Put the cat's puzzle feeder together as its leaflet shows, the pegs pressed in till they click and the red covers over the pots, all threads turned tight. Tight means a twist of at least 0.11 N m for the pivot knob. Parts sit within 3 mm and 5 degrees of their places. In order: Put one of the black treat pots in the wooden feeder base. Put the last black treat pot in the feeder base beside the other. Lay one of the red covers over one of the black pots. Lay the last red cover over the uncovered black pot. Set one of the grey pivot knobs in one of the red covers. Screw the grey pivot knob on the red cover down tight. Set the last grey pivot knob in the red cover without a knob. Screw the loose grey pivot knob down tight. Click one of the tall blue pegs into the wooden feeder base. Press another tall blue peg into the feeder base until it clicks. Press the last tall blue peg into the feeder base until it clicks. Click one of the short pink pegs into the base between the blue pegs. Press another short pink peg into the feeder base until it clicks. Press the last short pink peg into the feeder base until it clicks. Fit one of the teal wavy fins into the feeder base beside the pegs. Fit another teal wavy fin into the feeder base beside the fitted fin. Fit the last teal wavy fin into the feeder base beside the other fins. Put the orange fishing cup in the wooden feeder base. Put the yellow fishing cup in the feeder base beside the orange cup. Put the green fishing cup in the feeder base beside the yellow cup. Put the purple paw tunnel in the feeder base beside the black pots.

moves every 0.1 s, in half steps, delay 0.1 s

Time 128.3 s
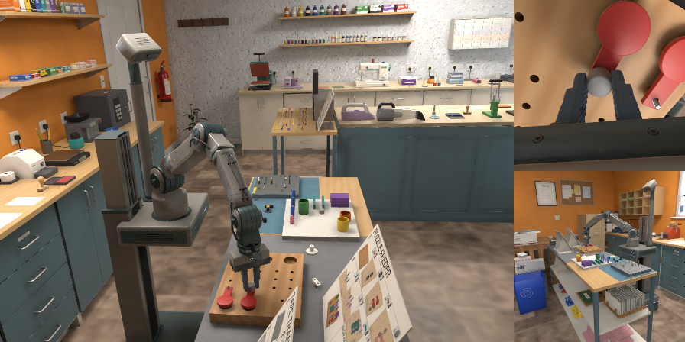C520 R490689511500600500404500472024e459589583

R500500503498612501500
R500500503501610502500
R500500503501610502500
R500502503501610502500
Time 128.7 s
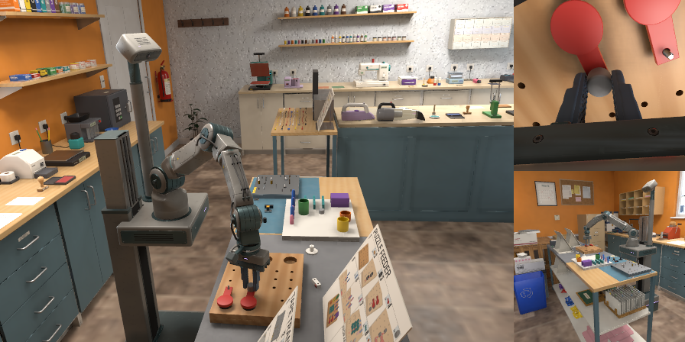C520 R490689511501600500421500561024e466592587

R500502503498610501500e532520521
R500502503500604503500
R500502503501564502500
R501502502500522500500
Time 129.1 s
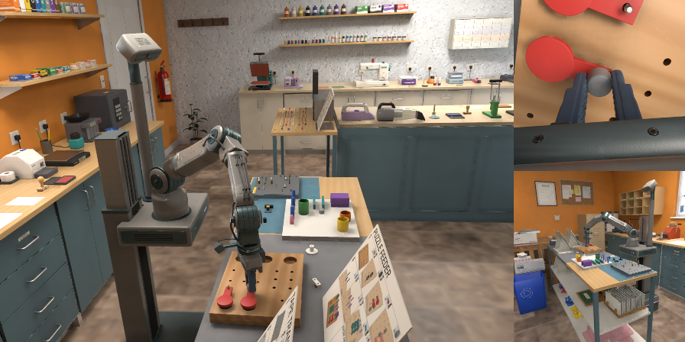C520 R490689511500600500486500599024e471596590

hold
hold
R501502502502454499511
R501502502502406499500
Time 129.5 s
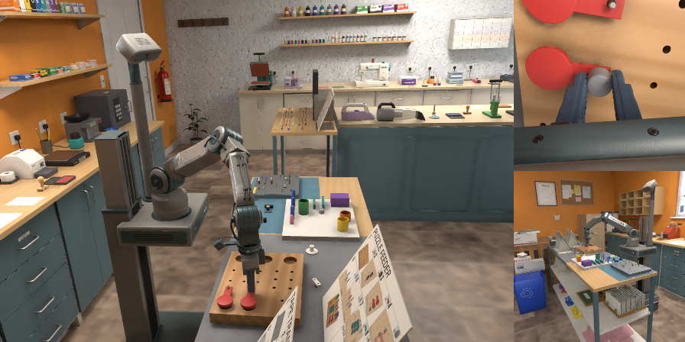C520 R490689511500600500490500600024e471596591

R501500502500388500500
R498498501500388500500
R500498500502390499500
R499500498502390499500
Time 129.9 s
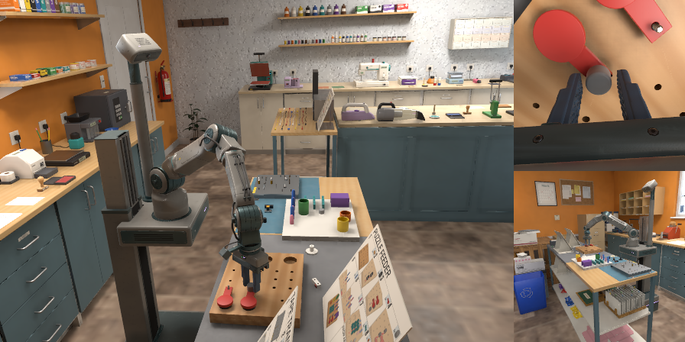C520 R491689512500600500424500565035e466592588

R499498498500390500500
R500498500500388500500
R500500500500388500500
R500500500500390500500
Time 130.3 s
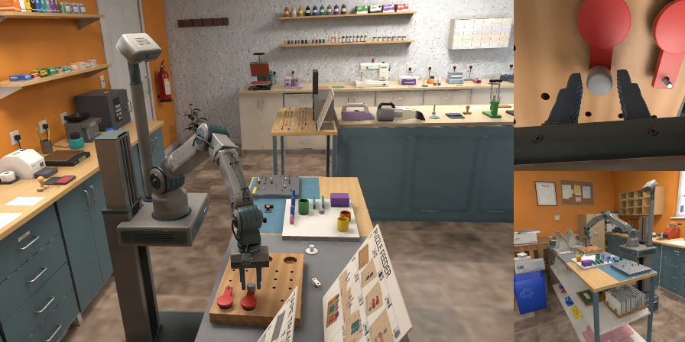C520 R490689512500600500403500477035e458589583

R500500500500390500500
R500500500502390499500
R500498500502390499500
R500498500500390500500e480496488
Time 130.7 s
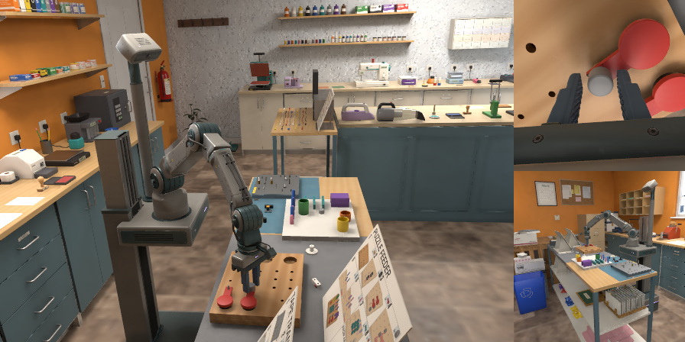C520 R490689512500600500452501412035e452587579

R500498500500388500500
R500500500500388500500
R500500500500390500500
R501500502500390500500
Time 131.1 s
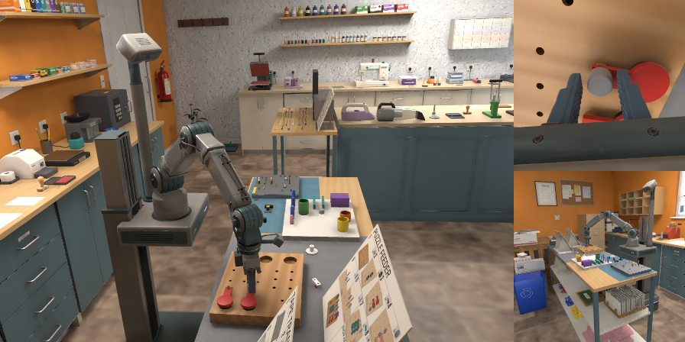C520 R490689512500600500533500406035e447587576

R500500500500390500500
R499500498500406500483
R500500500500482500500
R501500502500564500500
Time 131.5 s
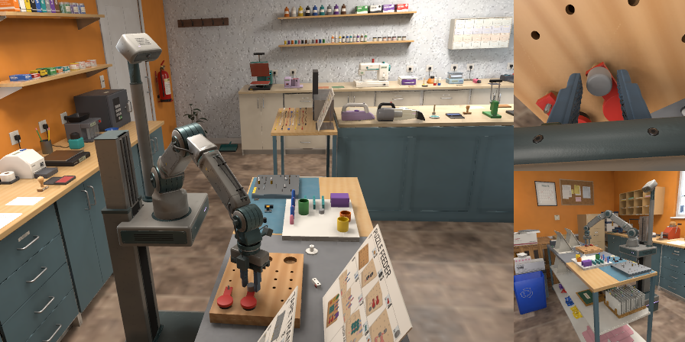C520 R490689512500600500586500449024e443587573

R501500502500604500500
R501500502500612500500
R501500502500612500500
R501500502500612500490
